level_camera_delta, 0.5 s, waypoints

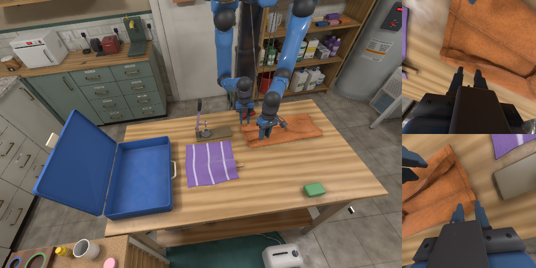R 188 782 754, 6 96 -27, -99 9 11, 28. L 273 779 637, -2 99 -14, 91 7 40, 28. Base. Camera 837, -6 75 65, 100 8 0

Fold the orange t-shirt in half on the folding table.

R500508502508472511503 L438512484515532496503 B500501500
